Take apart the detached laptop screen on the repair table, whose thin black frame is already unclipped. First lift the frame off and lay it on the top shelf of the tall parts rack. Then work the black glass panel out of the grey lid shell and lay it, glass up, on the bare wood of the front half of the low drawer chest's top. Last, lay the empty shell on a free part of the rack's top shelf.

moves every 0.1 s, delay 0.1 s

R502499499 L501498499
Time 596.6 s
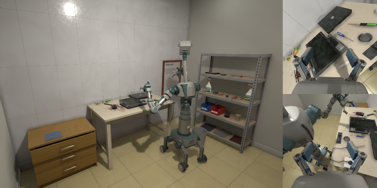C516 R627598836445544429422503562096e704638871 L506637776479550584590544497096e537673686

B497502506
B488505520
R500498498 L501498498 B478510537
B469514551
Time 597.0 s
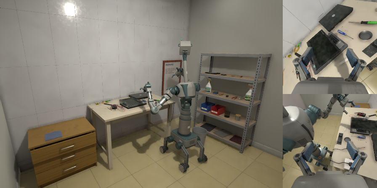C516 R623599831449544426418503557096e697638869 L506636763474550582590544502096e541673675

B465515558
B466514557
B472512548
B481508532
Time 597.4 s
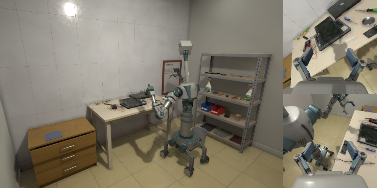C516 R609598806463545418409503542096e678638860 L505637719460549577588543518096e556673643

B492503516
R505500506 B499502512
B501506523
B500512538
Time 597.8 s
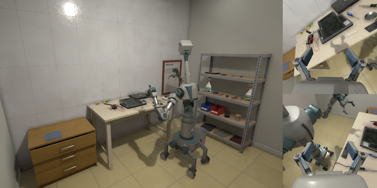C516 R607599805467544416408503538096e671639858 L507636714457550575587544521096e560673635

B500518552
B499522562
B499523569
B499523572
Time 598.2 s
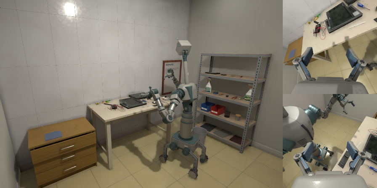C516 R587598788482544412402503521096e641638853 L505636680444550566582544537096e572674614

B499521570
B498519565
B498516556
B499513544
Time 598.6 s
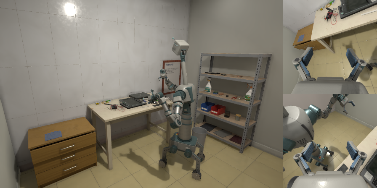C516 R570598766500545410400503502096e611638842 L510637645432550555574543552096e589673594

B500509529
B500504514
B501503510
B503506519
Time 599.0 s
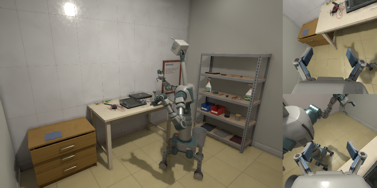C516 R566598760505544410400503496096e602638837 L514636635429550550570544556096e595673588

B505510535
B506515550
B508519561
L500501495 B509521567
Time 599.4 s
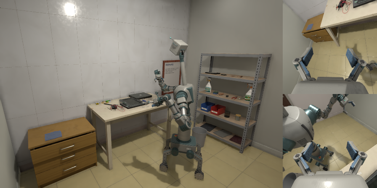C516 R555598746517544412402503482096e580638826 L521636615423550540562544565096e608673578

B509521571
B508520571
B508518566
B507515557
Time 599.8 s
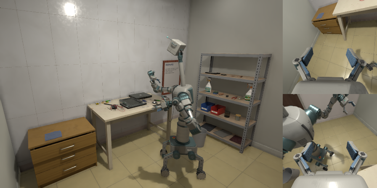C516 R543598718535544418407503462096e550638803 L536637583416550523547543577096e629673567

B505512545
B503509530
B502504514
hold
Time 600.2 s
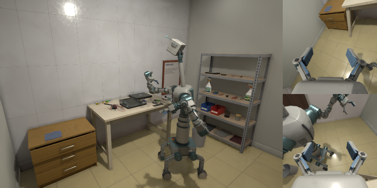C516 R539598706543545421412503453096e539638791 L545637570414550515540543581096e639673563

hold
hold
hold
hold
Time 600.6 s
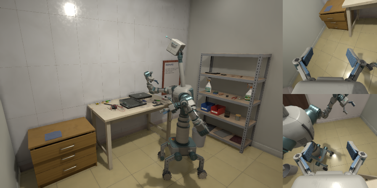C516 R539598707543544421411503454096e539638792 L545636572415550515540544581096e639673563

hold
hold
hold
hold
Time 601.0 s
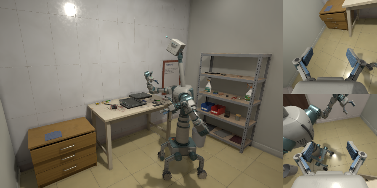C516 R539598706543544421411503454096e539638791 L545637571415550515540544581096e639673563

R498502505500503499500
R495506509500506498494
R489513517500510497500
R483519525501515496488
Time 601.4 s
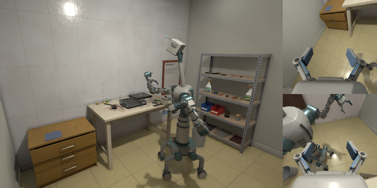C516 R535603711535543417407506464088e542641796 L545637571415550515540544581096e639673563

R478525532501521495500
R474528537502524494494
R472530539503525494500
R472531539504525494493
